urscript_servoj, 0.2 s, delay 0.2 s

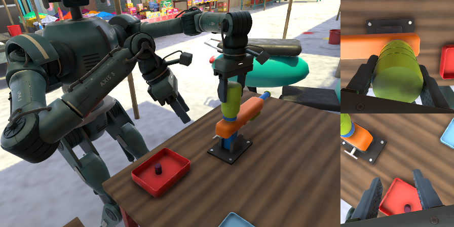R joints 72 35 -57 111 65 -94 -145, 501 -99 1010, 42 23 -88, 50 -87 1, 46. L joints 100 10 -92 56 -82 95 -164, 579 66 1004, 0 -1 -100, -48 -87 0, 57. Torso joints 358. Base. Camera 752 -551 1313, -48 72 -50, 86 51 -7
servoj([1.2605, 0.6158, -0.9901, 1.9397, 1.1406, -1.6345, -2.5272]) # right
rq_move(148) # right
servoj([1.7384, 0.1832, -1.6097, 0.9716, -1.4267, 1.6517, -2.8560]) # left
rq_move(123) # left
set_torso([0.358])
set_base([0.000, 0.000, 0.0000])

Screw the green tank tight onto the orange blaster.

servoj([1.7422, 0.1780, -1.6200, 0.9612, -1.4140, 1.6570, -2.4643]) # left
rq_move(96) # left
